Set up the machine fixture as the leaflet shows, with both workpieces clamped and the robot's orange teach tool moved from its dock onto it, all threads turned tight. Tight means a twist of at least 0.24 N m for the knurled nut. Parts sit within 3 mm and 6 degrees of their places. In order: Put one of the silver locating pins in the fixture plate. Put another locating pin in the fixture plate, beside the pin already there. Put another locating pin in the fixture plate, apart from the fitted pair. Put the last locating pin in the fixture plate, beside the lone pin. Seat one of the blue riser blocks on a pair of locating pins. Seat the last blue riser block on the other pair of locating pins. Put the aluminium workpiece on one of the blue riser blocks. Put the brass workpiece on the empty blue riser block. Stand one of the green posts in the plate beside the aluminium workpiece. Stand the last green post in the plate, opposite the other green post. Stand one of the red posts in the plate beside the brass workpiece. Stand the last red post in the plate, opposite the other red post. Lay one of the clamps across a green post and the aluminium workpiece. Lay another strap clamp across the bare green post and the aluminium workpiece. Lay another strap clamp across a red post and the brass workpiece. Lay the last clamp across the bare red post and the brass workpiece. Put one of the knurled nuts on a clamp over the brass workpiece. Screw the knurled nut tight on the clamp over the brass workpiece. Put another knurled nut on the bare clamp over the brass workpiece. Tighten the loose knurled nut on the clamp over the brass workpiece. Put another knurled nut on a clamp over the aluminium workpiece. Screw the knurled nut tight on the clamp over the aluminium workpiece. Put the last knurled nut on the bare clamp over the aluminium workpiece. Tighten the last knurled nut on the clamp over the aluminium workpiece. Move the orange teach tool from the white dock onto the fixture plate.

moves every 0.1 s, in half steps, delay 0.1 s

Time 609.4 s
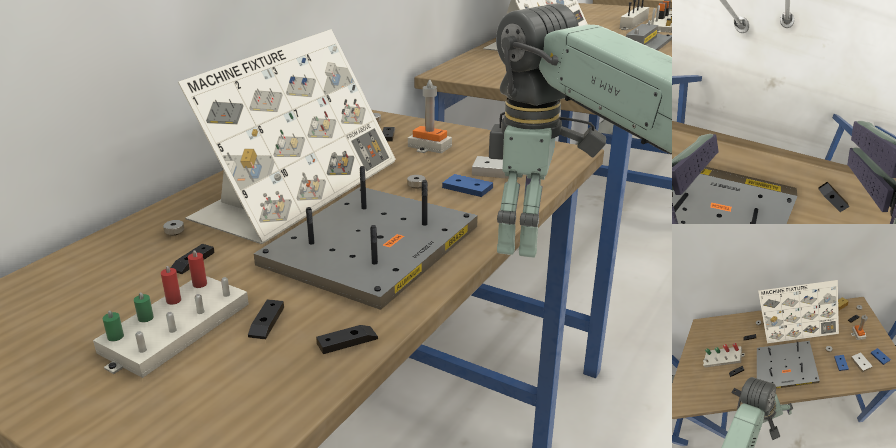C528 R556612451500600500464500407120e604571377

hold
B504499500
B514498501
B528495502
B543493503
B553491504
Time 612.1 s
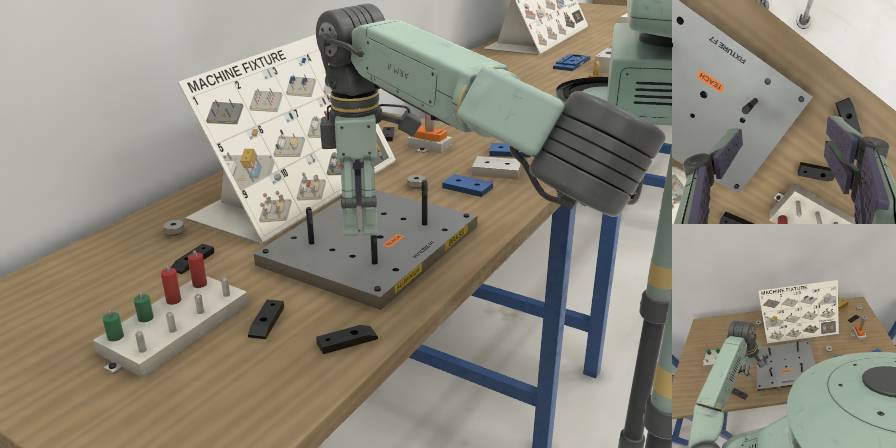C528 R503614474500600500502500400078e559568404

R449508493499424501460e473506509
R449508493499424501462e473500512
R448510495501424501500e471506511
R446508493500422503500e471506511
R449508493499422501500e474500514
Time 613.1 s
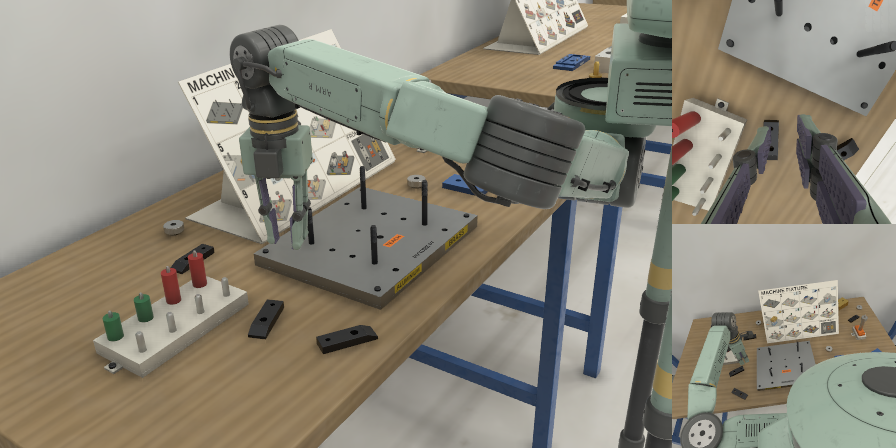C528 R476618470501600500599499483026e544569411

R449508493500422503500e467516515
R449510493500424500500
R449510493500426500500
R452508496499428501500
R456510495499434501500
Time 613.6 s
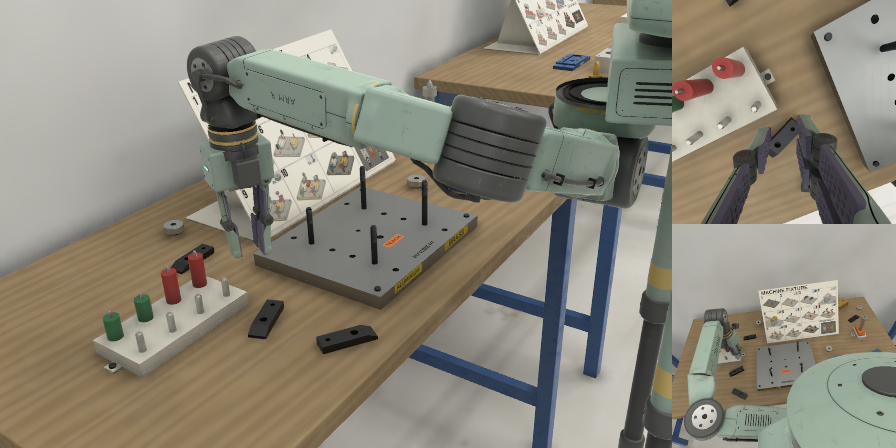C528 R463620468501600500587499550026e536569416

R465514495500446503500e480510511
R473516495500458503500e480528502
R483516500499474501500e484526501
R489514500500486500500e493512501
R496506498500494500500e499500501
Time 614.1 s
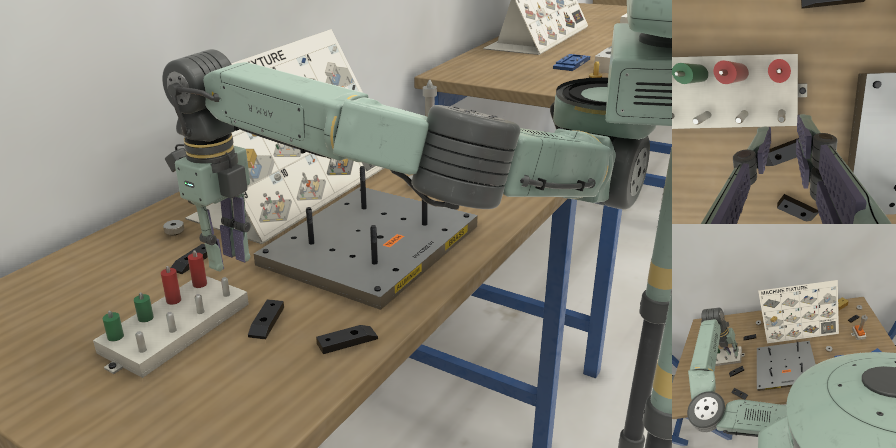C528 R456624468500600500562500579026e531573419

R499502499e501500499
hold
hold
R500506500
R500512500
R499526499
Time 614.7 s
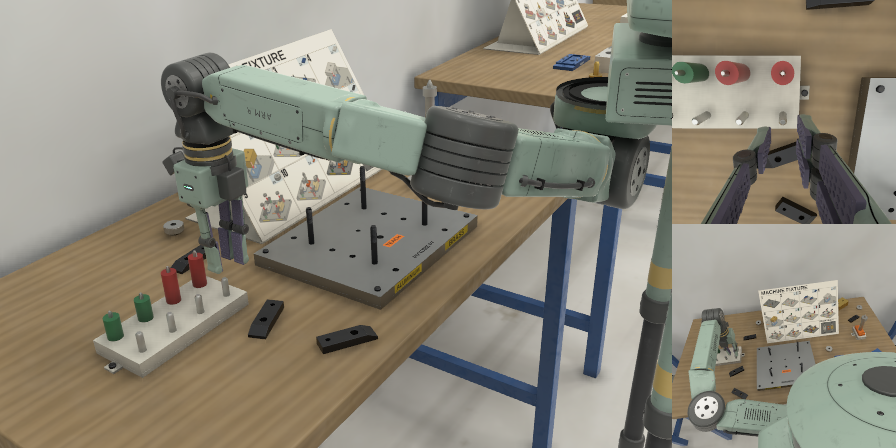C528 R455625468500600500560500580026e531573419

R499534499
R500538500
R500534500500500500482
R500524500
R500514500
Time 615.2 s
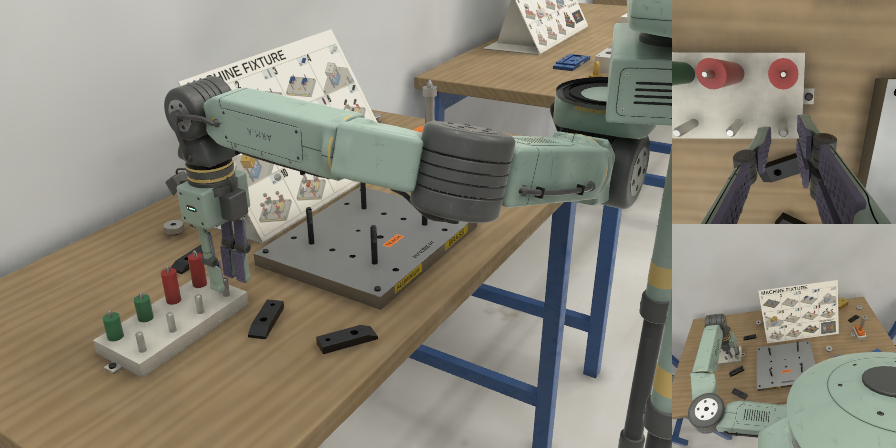C528 R455633468500600500560500580026e530577418

R500506500
hold
hold
hold
R500502500500500500497
hold
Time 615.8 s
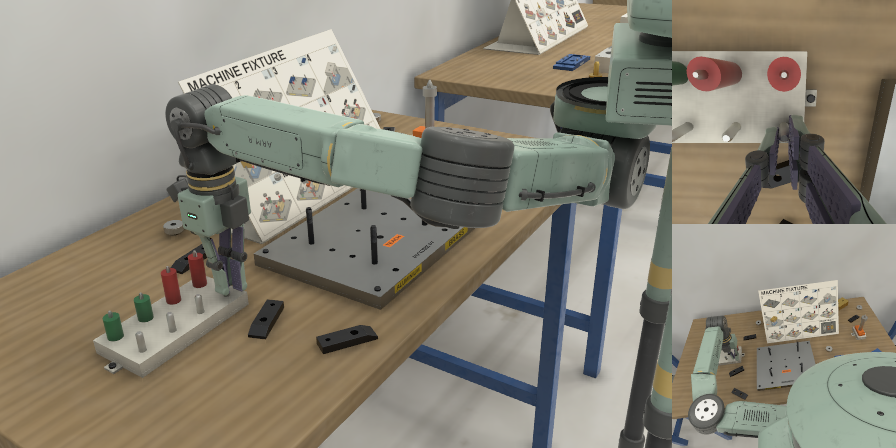C528 R455635467500600500560500580009e530577417

hold
R500492500
R501482501
R503466503
R508458506
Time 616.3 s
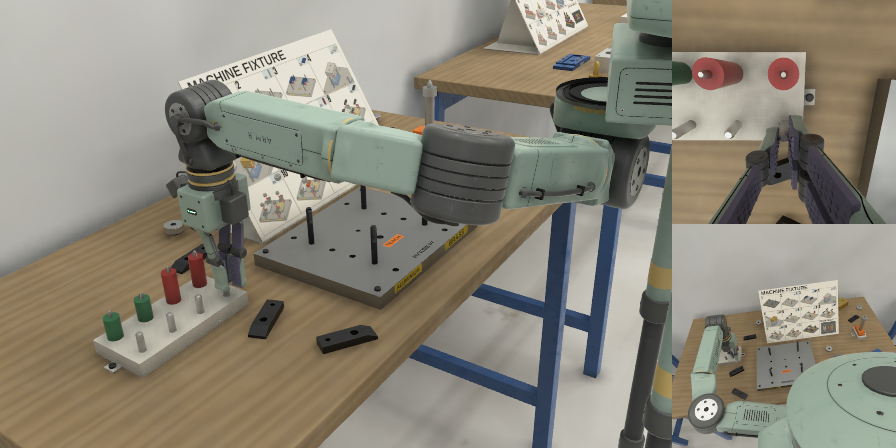C528 R455633468500600500560500580009e530577418

R522452517
R540452531
R563458548
R579470560500500500500
R586478567e512502489
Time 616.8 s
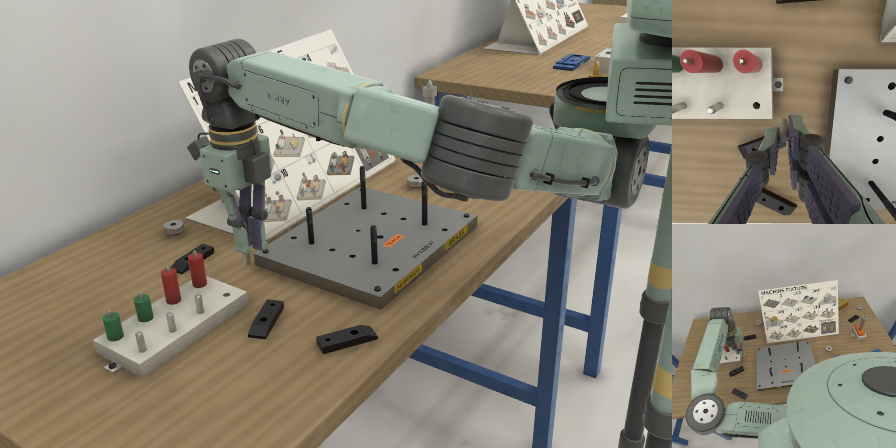C528 R465621475500600500560500580009e533570418

R588482568e503510492
R588484568
R586484567
R590484571e494494508
R589488570e481508512
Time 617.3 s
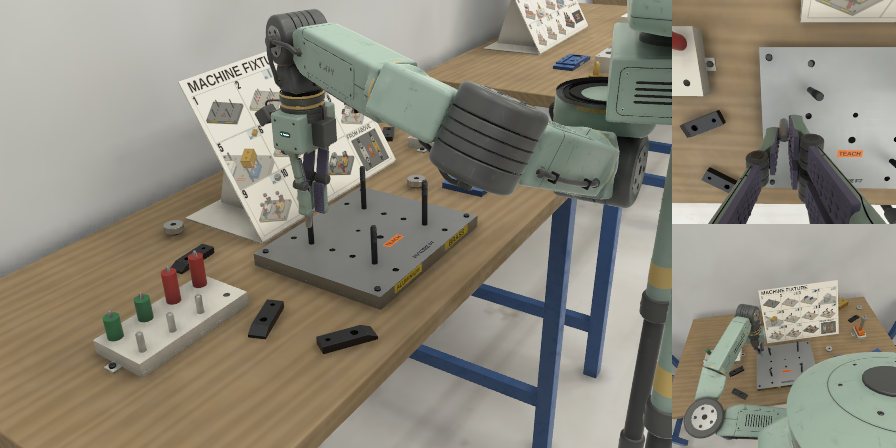C528 R488617493499600500560501580009e536567417

R589490570e480500517
R589490570e480488525
R589490570e467500532
R586492567e462500539
R579500563e462500542
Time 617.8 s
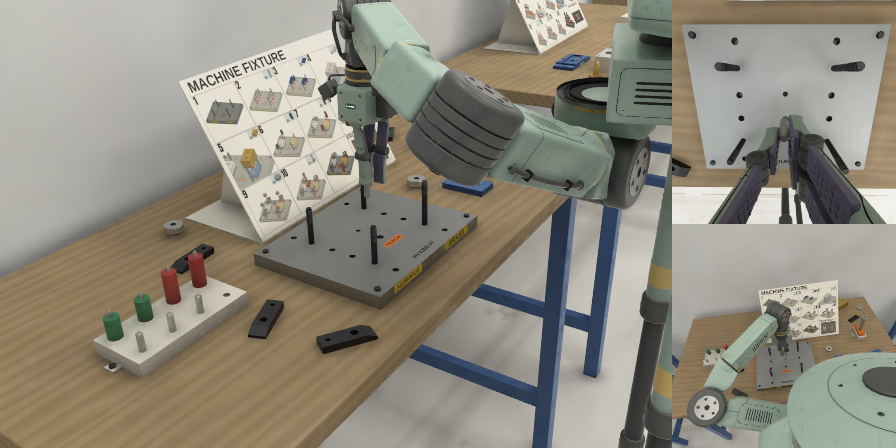C528 R511614510499600500560501580009e531566422

R567510552e458512540
R547534538e461524529
R528554523e473524518
R513560510e486522505
R506554506
